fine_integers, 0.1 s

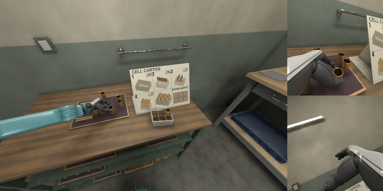R 426 3 592, 34 90 -26, 91 -25 34, 96, tips 15 -12 123, 21 106 124, 4 106 125. L 522 281 76, 28 -68 -68, -92 -38 0, 17, tips 15 -24 125, 15 -68 126, 6 -44 74. Base. Camera 152 12 545, 73 10 -67, 14 -99 0
42588,330,59195,-15328,-15260,-15103,9600,1502,-1200,12308,2122,10561,12426,404,10631,12533,52154,28070,7634,21046,-14057,9181,1682,1510,-2406,12505,1539,-6816,12608,597,-4359,7401,0,0,0

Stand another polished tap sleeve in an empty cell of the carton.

42603,327,59186,-15329,-15258,-15102,9600,1500,-1198,12309,2123,10560,12426,403,10630,12534,52156,28080,7635,21048,-14054,9179,155,1510,-3006,12305,1539,-6216,12408,570,-4377,7380,5,-25,1
